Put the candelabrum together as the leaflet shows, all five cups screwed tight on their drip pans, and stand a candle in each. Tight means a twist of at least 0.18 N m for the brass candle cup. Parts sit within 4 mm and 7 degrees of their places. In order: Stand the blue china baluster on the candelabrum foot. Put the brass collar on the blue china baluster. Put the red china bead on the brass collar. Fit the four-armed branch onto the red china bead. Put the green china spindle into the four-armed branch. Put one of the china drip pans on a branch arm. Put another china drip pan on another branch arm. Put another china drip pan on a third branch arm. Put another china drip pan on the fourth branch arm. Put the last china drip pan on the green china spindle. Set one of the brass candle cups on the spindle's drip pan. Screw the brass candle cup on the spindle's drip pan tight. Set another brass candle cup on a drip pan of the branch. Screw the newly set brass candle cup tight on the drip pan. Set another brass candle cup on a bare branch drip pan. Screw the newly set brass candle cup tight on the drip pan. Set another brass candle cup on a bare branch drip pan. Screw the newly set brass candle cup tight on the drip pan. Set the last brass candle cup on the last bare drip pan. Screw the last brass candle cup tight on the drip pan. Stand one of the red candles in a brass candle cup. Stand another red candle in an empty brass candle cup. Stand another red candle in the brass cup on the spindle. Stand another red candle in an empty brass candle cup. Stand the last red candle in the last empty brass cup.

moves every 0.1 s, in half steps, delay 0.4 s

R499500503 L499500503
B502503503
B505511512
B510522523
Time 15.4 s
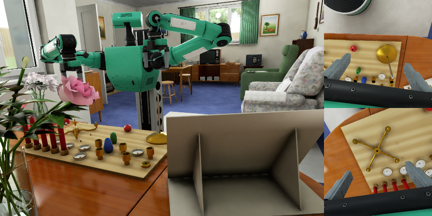C516 R389548530500600500584500446110e331507602 L494529528500600501584500445110e580493559

B516533534
B520543544
B523551552
B525556557
B526560561
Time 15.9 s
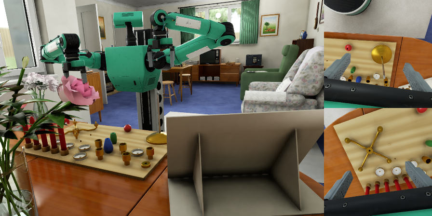C516 R398547522500600500587500450110e335507593 L503528525500600500586500449110e585493559

B526562563
B526560562
L500502504 B525555557
B522550552
B519542544
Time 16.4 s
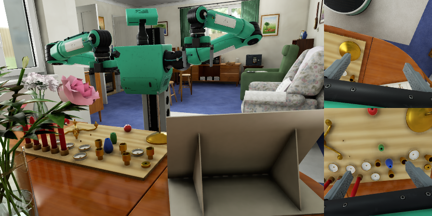C516 R446548487500600500595500469110e367507547 L547528511500600501595500468110e619493561

B515533534
B511522523
R495502503 B505510511
hold
hold
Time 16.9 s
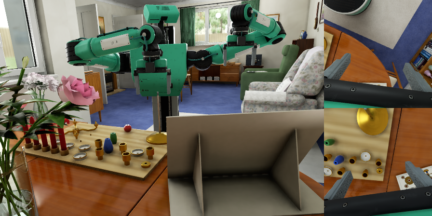C516 R495548465499600500599501487110e408507507 L591529507499600501599501486110e653493571

hold
hold
hold
hold
hold
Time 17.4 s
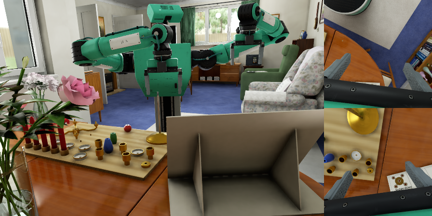C516 R502547463500600500600500490110e418507500 L596528508500600501599500489110e659492574

R479512507505518497495
R459526508512536496485
R436538512519554494500
R423544517522566490495
R418546517523570488500e411540530
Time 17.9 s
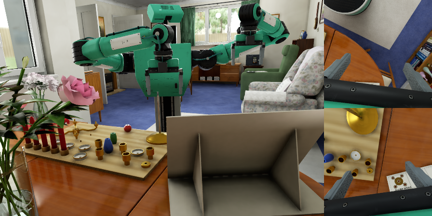C516 R502548462500600501599500489110e418507500 L597528508500600501599500489110e660493574

R418548517521572484495e402536542
R418548517519572481500
R417548515518572479490
R416546513514572476500
R418548512512574475495
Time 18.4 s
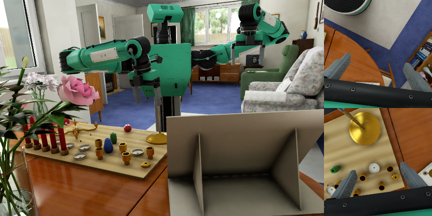C516 R485558465513598516579499439085e401516504 L597528507500600501599500489110e660493573

R418548512506572474500
R418548512504572473490e403532611
R416548513499574473500
R415548512497574474495
R417546511493570474500
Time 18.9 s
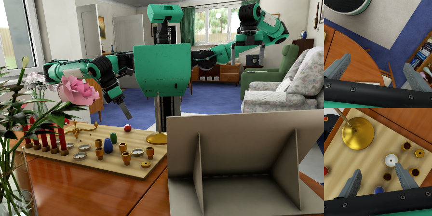C516 R463571469542590510523500403070e373529522 L597528508500600501599501489110e660493574

R421544509489566476500
R435536510490556482500 L501502502
R455526509493540488500
R477514503494522494500
R491506500
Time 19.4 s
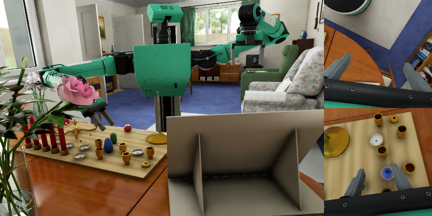C516 R441583471558577473458500409055e351536554 L597528508500600501599501489110e660493573

hold
R501502502500500500500
hold
hold
hold
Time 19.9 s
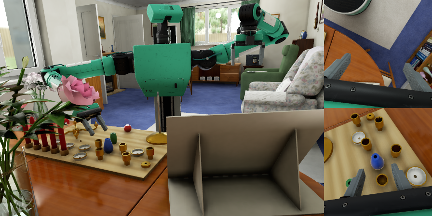C516 R433587472554571455436500423055e345537569 L597529507500600501599500489110e660493573

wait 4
R511518494
R521534489
R526544486e511512467
R525544484
R523542483
R522542486
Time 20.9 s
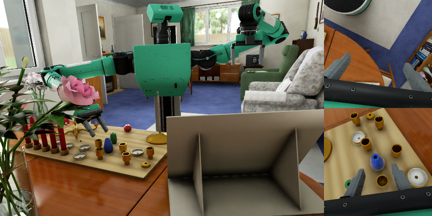C516 R435590471555571455437500423055e346538568 L597528508500600501599500489110e660493573

R517538486
R517532489
R511518494
R502508499
hold
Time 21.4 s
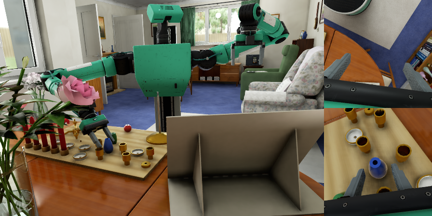C516 R440600467555571455437500423055e349543560 L597528507500600501599500489110e660493573

hold
R501500502500500500474
hold
hold
hold
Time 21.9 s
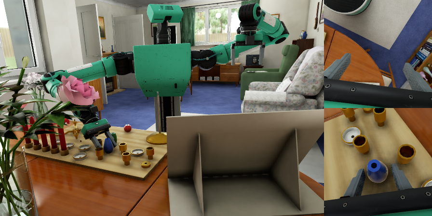C516 R442604465554571455436500423055e351545557 L597528508500600501599500489110e660493573

R501498502
R506480506499496498500
R514456513499490498500
R529436525500482500500
R546426534500474500500e499470489
R555422539500470500500
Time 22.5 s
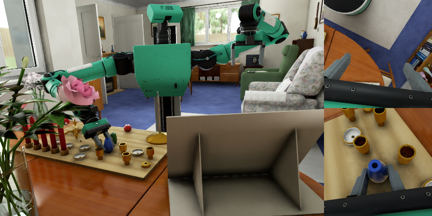C516 R443603465555571455437500423038e351545557 L597529507500600501599500489110e660493573

R556420540500468500500
R555422543500466500500
R555422543499466498500
R557420542499468498500
R554422541502468499500
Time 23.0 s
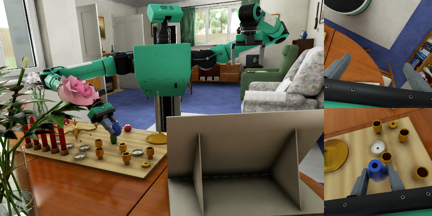C516 R451587472562571465451500413038e351540555 L597528508500600501599500489110e660493573

R554422541502468499500e520470457
R554422541500468500500
R554422541500468500500
R550428539500470500500
R539440531499476498500
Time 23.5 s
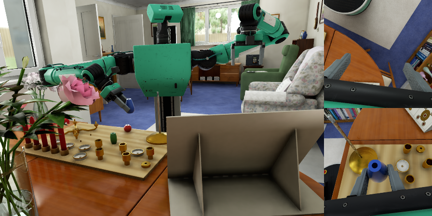C516 R466567483569571485479500402038e354535547 L597529508500600501599500489110e660493573

R529456525499482498500
R515478515502490499500
R504494507
hold
hold
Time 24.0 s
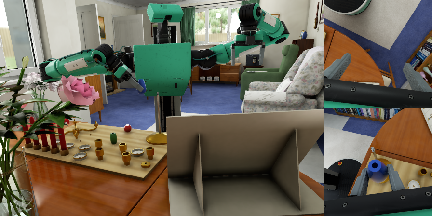C516 R480546493571571505507500400038e361528536 L597529507500600501599500489110e660493573

hold
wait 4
R516502505497500499500
R538502507
R554504507
R557504505e534488459
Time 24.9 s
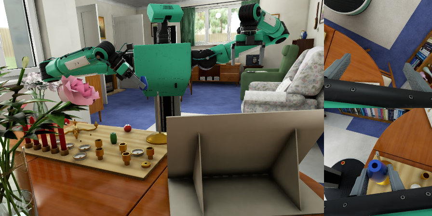C516 R481544494570571508510501401038e362528534 L597529507500600501599500489110e660493573

R549508506e532484467
R537510505e524494473
R518506504e515500485
Re507500496
hold
